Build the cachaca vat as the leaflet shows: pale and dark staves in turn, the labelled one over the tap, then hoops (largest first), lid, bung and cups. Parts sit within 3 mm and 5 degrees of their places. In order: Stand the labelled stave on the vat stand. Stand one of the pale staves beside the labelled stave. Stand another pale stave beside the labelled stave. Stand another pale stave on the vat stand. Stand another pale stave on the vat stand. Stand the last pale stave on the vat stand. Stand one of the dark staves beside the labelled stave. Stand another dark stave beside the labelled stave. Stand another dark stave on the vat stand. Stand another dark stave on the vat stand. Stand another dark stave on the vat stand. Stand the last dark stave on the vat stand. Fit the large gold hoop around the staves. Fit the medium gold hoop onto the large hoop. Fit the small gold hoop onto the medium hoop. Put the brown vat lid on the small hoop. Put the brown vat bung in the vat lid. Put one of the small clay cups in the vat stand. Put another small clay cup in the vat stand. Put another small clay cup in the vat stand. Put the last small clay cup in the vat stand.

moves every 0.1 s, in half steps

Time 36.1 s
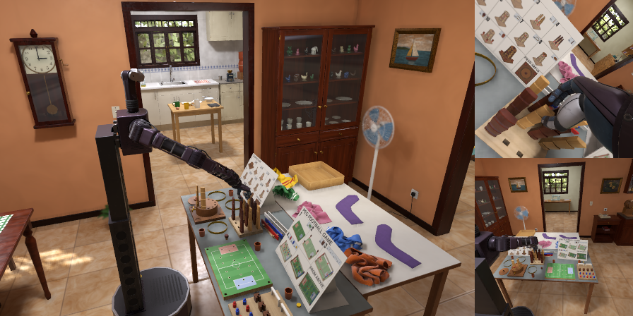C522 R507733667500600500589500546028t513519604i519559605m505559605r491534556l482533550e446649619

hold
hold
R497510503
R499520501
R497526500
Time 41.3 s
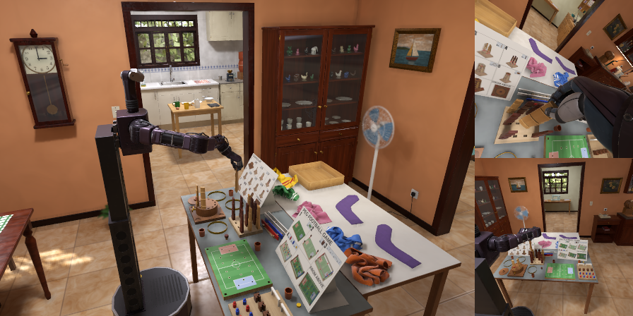C522 R494687674500600502599500485004t514535604i518552604m504549602r491534556l482533550e452624613

R391540565499534501500e518450608
R390552563499534501500e510452628
R391556559497532500500e498466639
R393554561500528500500e484484642
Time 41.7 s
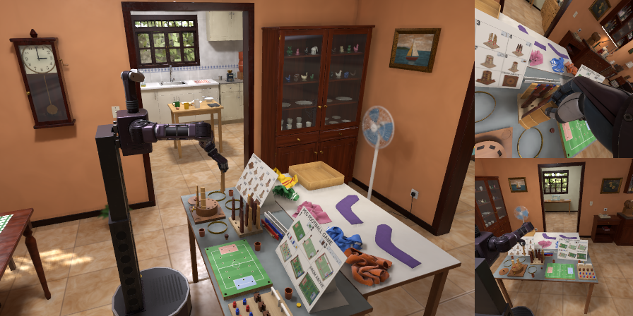C522 R472696686501600502593500463004t514535604i518552604m504549602r491534556l482533550e454616637

R393558561500522500500e472502634
R393556561499518501500e462520624
R394556559499514501500e453532613
R398554558500512500500e447536602
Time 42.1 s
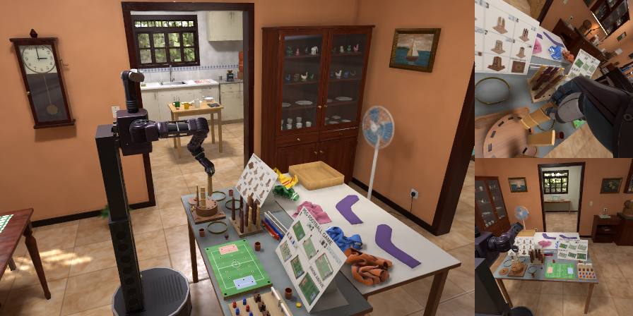C522 R451708698501600502587500450004t514535604i518552604m504549602r491534556l482533550e447619662

R408552550500508500500e447542585
R426546540e453540563
R453538527
R473530513
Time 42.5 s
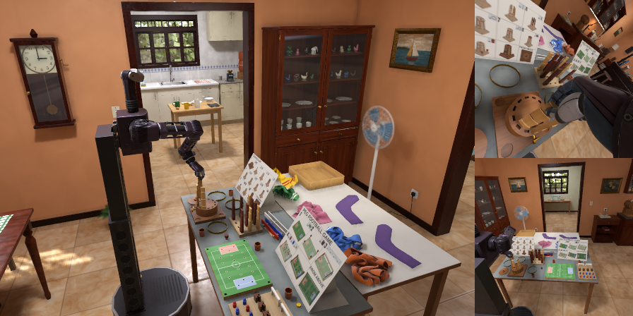C522 R436718706501600501585500447004t514535604i518552604m504549602r491534556l482533550e437627676

R490516504
hold
hold
hold
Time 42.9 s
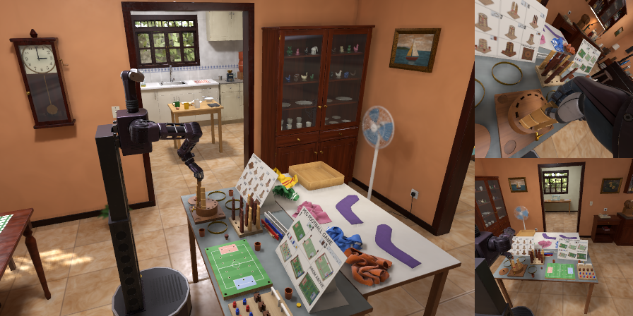C522 R435720707501600501585500447004t514535604i518552604m504549602r491534556l482533550e436630677

hold
hold
R499502499
hold
R499500499
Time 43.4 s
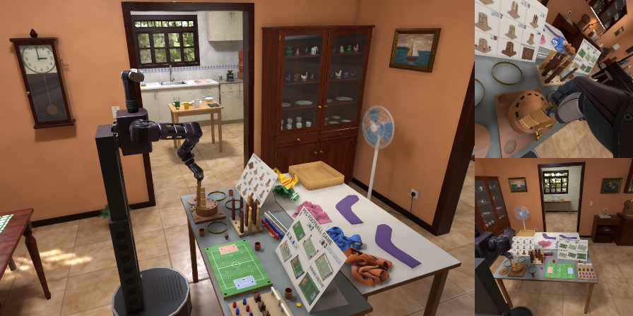C522 R435720707501600501585500448004t514535604i518552604m504549602r491534556l482533550e436630677

hold
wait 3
R499500501
R500500503
R500502503
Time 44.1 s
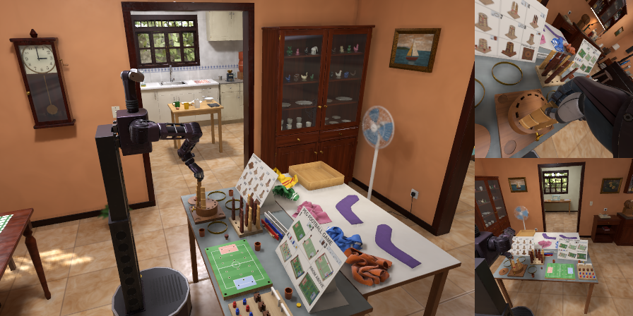C522 R435720707501600501585500447004t514535604i518552604m504549602r491534556l482533550e436630677

R500502503
R499502501
R499504501
R500506500
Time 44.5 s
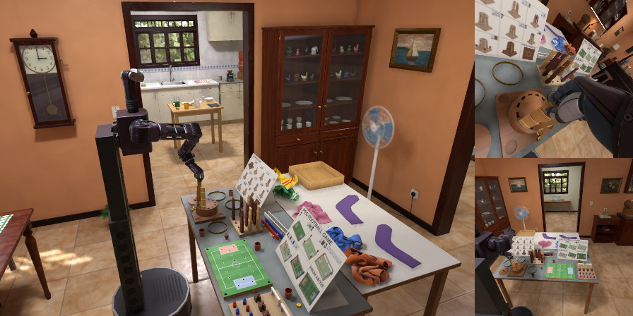C522 R435721707501600501585500447004t514535604i518552604m504549602r491534556l482533550e436630677

R500508500
R499508499
R497508500
R497508500
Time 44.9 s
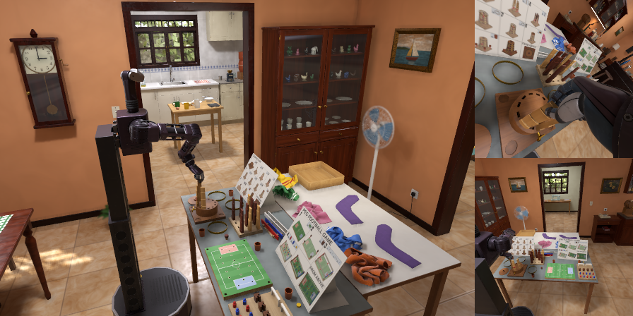C522 R435723707501600501585500447004t514535604i518552604m504549602r491534556l482533550e435632677

R497510500
R499510501e498514496
R499508501e500514494
hold
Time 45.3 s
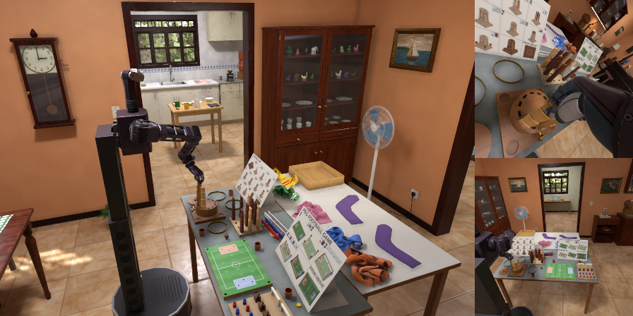C522 R435725707501600501585500447004t514535604i518552604m504549602r491534556l482533550e435634677

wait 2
Rt500510496i500495498m500496498
Rt500504499i500498500m500498500
Rt500499500i500501500m500501500
R499496499t500497500i500503500m500503500
R501480496t500495500i500505500m500505500
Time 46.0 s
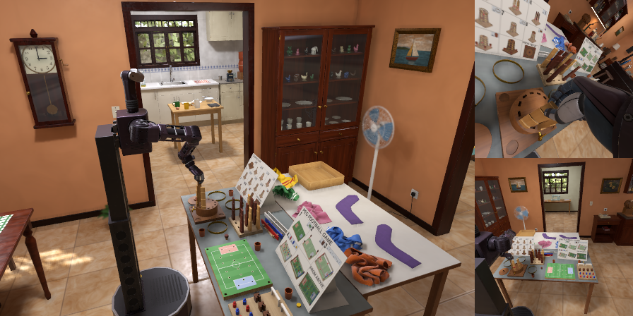C522 R435724707501600501585500448009t514532604i518554604m504552603r491534556l482533550e435634676

R505462489t499486500i500509501m501511502e514458497
R520448464503494500500t499488500i501506501m501507502e533442474
R535444440504484498500t499492500i501501501m501503502e551440441
R553442415507478496500t499497500e564444404
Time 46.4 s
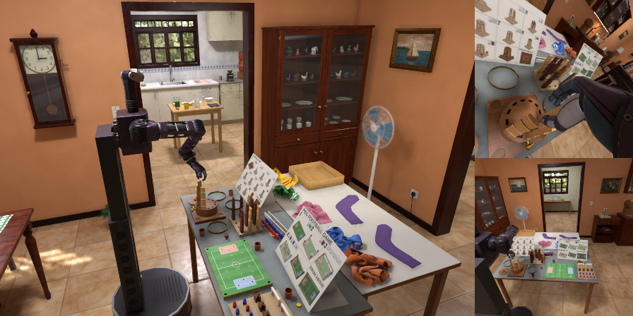C522 R439715701501600503588500452027t513520604i519560605m504559605r491534556l482533550e442624670

R559448404507474496500e561454384
R554458411506476497500m501500500
R541468428504482498500e533468402
R522480460
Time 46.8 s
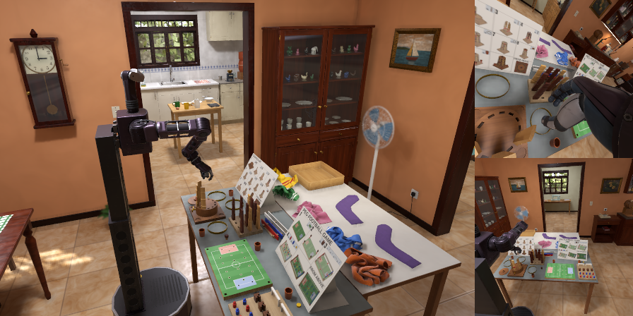C522 R451706682503600509595500467027t513519604i519559606m505559605r491534556l482533550e452616649

R507492487501498499500
hold
hold
hold
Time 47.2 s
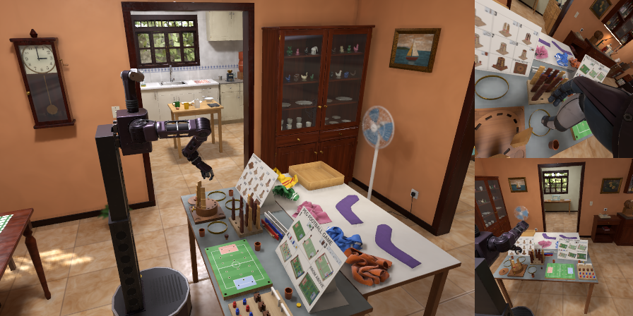C522 R452706682503600509595500468027t513519604i519559606m506559605r491534556l482533550e453615646

B503501505
B512505518
B524510536
B535514551
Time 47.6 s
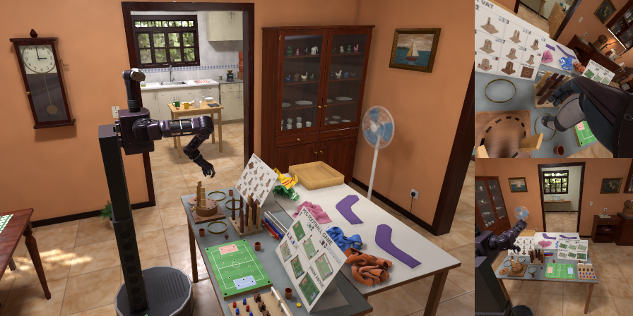C522 R454705693503599510597500474027t513519604i519559606m506559605r491534556l482533550e457615655

R507504513 B541517560
B542517561
B538516556
B529512544
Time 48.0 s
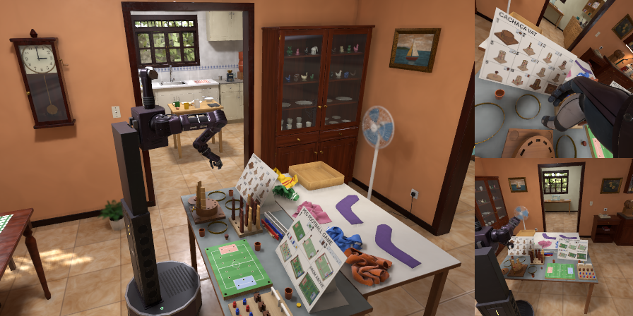C522 R462706725500600509600500491027t513519604i519559606m506559605r491534556l482533550e470615687

B517507526
hold
hold
hold
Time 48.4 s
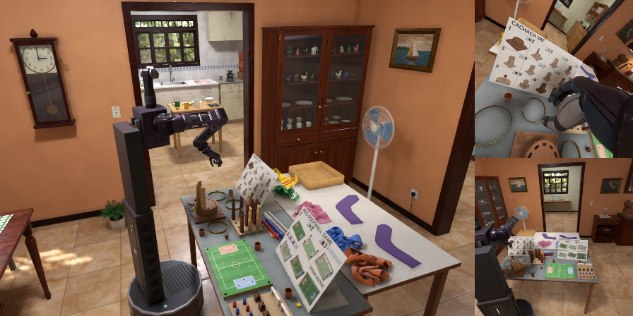C522 R461705729501600510600500494027t513519604i519559606m506559605r491534556l482533550e472615695

hold
hold
hold
hold
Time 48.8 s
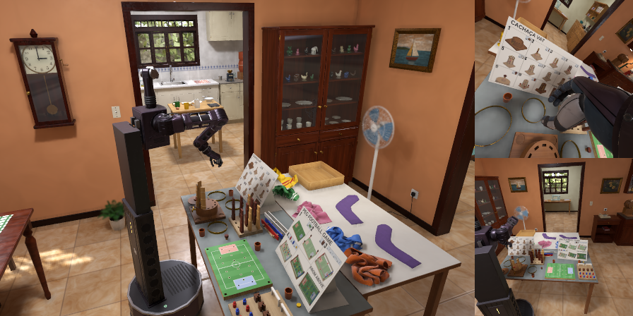C522 R462706730500600509600500494027t513519604i519559606m506559605r491534556l482533550e472615695

hold
hold
hold
R511506488500496500500
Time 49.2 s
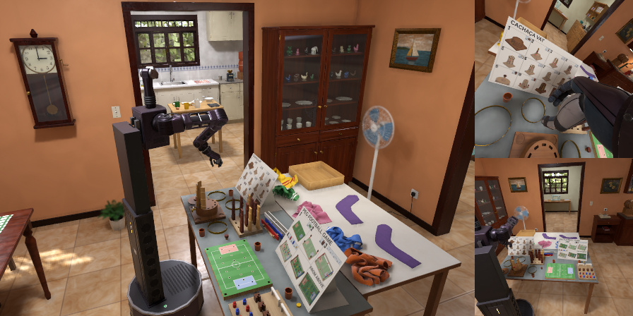C522 R462706729501600510600500494027t513519604i519559606m506559605r491534556l482533550e472615695

R528512474503492500500
R550522454503488500500
R564528439506484500500e540538380
R575532427508478500500e540554334
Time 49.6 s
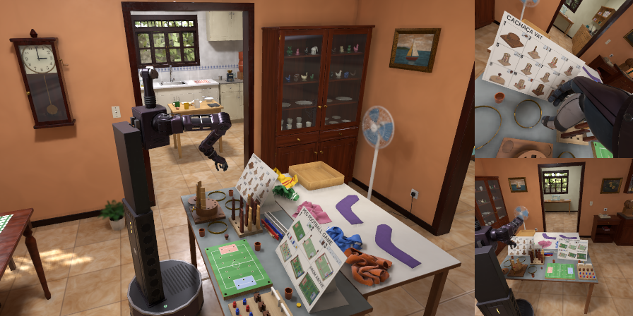C522 R472711720499599512600501504027t513519604i519559606m506559605r491534556l482533550e478618682

R583536419510474501500e522556314
R587536417510472501500e498548319
R586536419508470500500e480540332
R586536422510470498500e467538355
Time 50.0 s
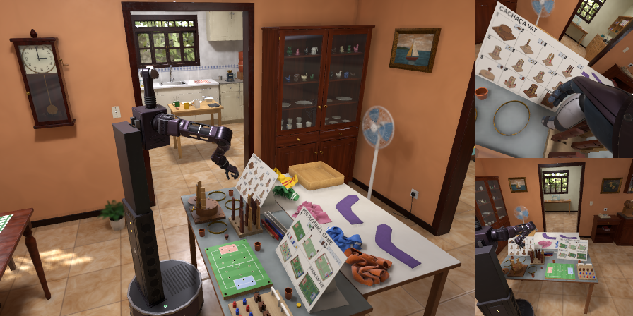C522 R490718704495598517597501523027t513519604i519559606m506559605r491534556l482533550e480628646

R587538420510470501500e460536382
R587538420510474501500e465528417
R586536422508476500500e476524452
R572534436507480501500
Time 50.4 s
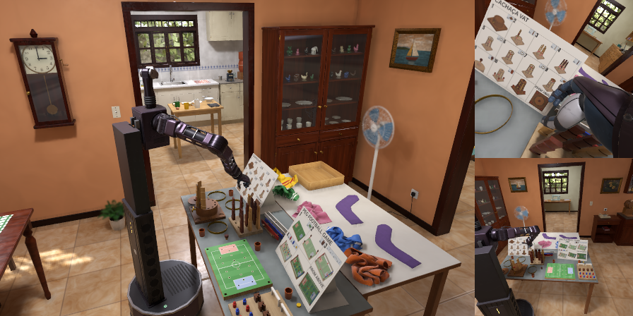C522 R508726688490597522591500541027t513519604i519559606m506559605r491534556l482533550e473633629

R557532449504484501500
R535528469
R517522485
R504514496
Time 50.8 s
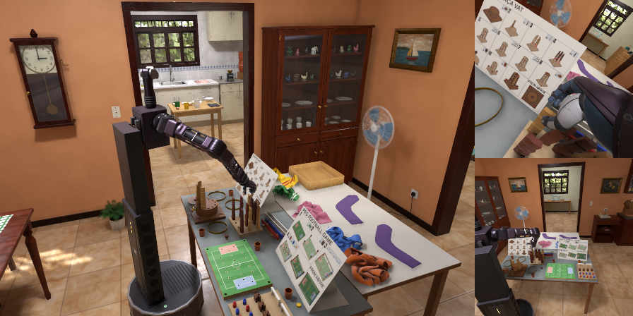C522 R514732682488597523589500546027t513519604i519559606m506559605r491534556l482533550e472638628

R500504500500500500500
hold
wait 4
R497498503
hold
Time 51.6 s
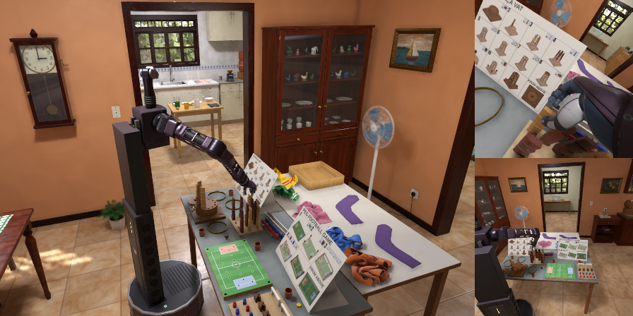C522 R514732682488597523589500546027t513519604i519559606m506559605r491534556l482533550e471639629

R497498503
hold
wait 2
R499512501
R500524500
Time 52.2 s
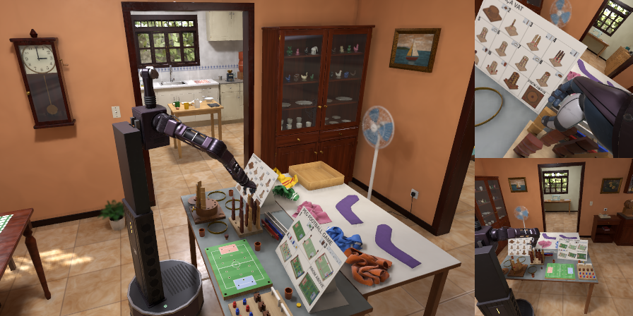C522 R514732683488597523589500546027t513519604i519559606m506559605r491534556l482533550e471640629

R497530500
R497524500
R497514500501500499500
hold
